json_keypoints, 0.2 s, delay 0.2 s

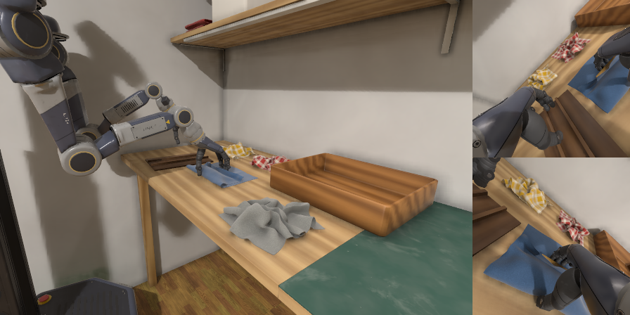R 551 -59 775, 1 0 -100, 99 13 1, 81, tips 15 1 124, 21 96 125, 4 97 125, -13 97 122, -28 98 106. L 518 140 853, 0 -1 -100, -100 6 0, 49, tips 15 -15 124, 23 -79 126, 6 -79 125, -10 -40 66, -21 -39 60. Base. Camera 226 -893 1070, 44 86 -27, 89 -46 1
{"right": {"points": [550.2, -58.6, 895.4, 501.0, -65.1, 775.1, 600.7, -52.0, 775.7], "thumb": [14.8, 1.0, 124.2], "index": [21.1, 95.9, 125.4], "middle": [3.7, 97.3, 125.3], "ring": [-12.7, 97.3, 121.7], "little": [-28.0, 98.1, 105.6]}, "left": {"points": [517.6, 141.2, 973.0, 483.1, 142.5, 853.0, 552.3, 138.1, 853.1], "thumb": [14.6, -14.7, 124.5], "index": [23.4, -79.1, 125.8], "middle": [6.5, -79.1, 125.3], "ring": [-9.9, -40.2, 66.2], "little": [-21.2, -38.8, 59.9]}, "base": [0.0, 0.0, 0.000]}

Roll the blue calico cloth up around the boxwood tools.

{"right": {"points": [544.1, -59.7, 895.5, 504.2, -65.1, 775.3, 585.6, -54.5, 775.8], "thumb": [15.3, 16.0, 124.2], "index": [21.1, 86.8, 125.5], "middle": [3.7, 90.2, 125.4], "ring": [-12.6, 87.6, 121.7], "little": [-27.5, 88.8, 109.0]}, "left": {"points": [517.6, 141.0, 973.1, 483.0, 142.4, 853.0, 552.3, 138.0, 853.1], "thumb": [14.7, -14.8, 124.5], "index": [23.4, -79.2, 125.8], "middle": [6.4, -78.7, 125.2], "ring": [-10.2, -40.4, 65.5], "little": [-21.0, -38.7, 60.0]}}
